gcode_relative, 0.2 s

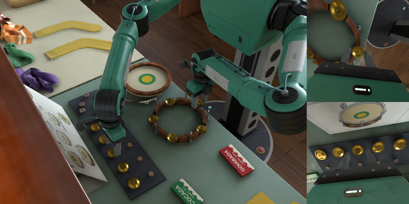R 738 89 52, 6 1 -100, -1 -100 -1, 52. L 353 101 49, 0 -1 -100, -100 -2 0, 42. Base. Camera 968 675 877, -40 -58 -71, -82 58 -1

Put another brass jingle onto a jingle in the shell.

T1 G91 G1 X1.2 Y-0.1 Z-6.8
T2 G91 G1 X0.0 Y0.0 Z0.0 A0.0 B0.0 C0.0 S34.5
